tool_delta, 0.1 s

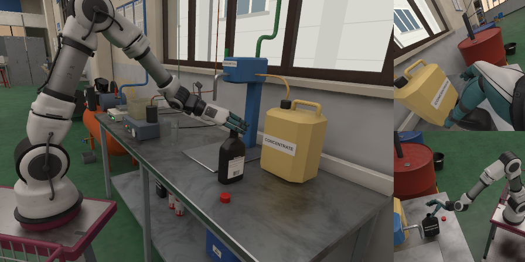R 153 248 889, 70 51 50, 59 0 -81, 96, tips 15 -12 123, 21 106 124, 4 106 125, -13 107 122. Camera 508, 1 31 95, 100 -3 0

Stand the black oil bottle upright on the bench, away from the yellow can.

R500498504500500500500t500500500i500500500r500500500
